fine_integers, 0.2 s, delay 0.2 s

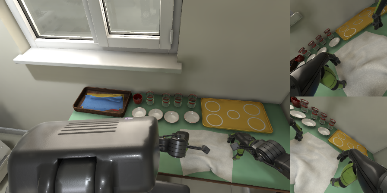R 408 -378 66, 1 13 -99, 100 5 2, 64, tips 15 7 124, 24 87 125, 6 86 125, -10 40 66, -21 39 60. L 405 -169 27, 2 -12 -99, -100 6 -2, 59, tips 15 -11 125, 24 -85 125, 7 -85 125, -10 -40 65, -21 -39 58. Base. Camera -37 -92 819, 68 15 -71, 17 -98 -5
40821,-37799,6552,-21071,-22174,-1551,6442,1487,693,12437,2380,8653,12524,644,8616,12514,-986,4019,6639,-2131,3896,5990,40523,-16882,2730,21016,-22321,1536,5911,1498,-1055,12481,2362,-8464,12526,668,-8467,12528,-975,-4037,6500,-2090,-3893,5840,0,0,0

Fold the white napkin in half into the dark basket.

40271,-37002,4088,-21057,-22181,-1559,6457,1538,651,12447,2377,8673,12523,640,8635,12517,-1013,4016,6618,-2105,3899,5998,40067,-17193,2850,21102,-22249,1527,6491,1508,-695,12473,2361,-8654,12523,664,-8670,12552,-982,-4053,6614,-2101,-3896,5947,-1,5,-3
